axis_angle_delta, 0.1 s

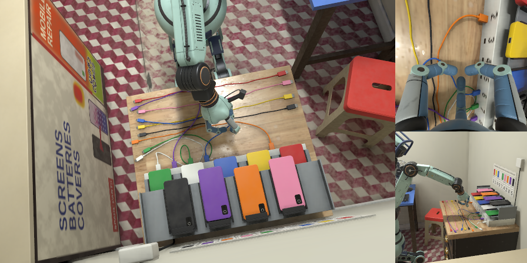R 581 40 59, 39 33 -86, 87 -44 22, 16, tips 0 -16 133, 14 8 133, -14 8 133. Base. Camera 867 -41 1054, -28 -2 -96, 17 98 -7

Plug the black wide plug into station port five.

position: -0.6 2.9 -0.2; rotation: -0.16 0.04 0.99 9.4; gripper: 1.6; thumb: 0.0 0.0 0.0; index: 0.0 0.0 0.0; middle: 0.0 0.0 0.0
base: 0.0 0.0 0.0
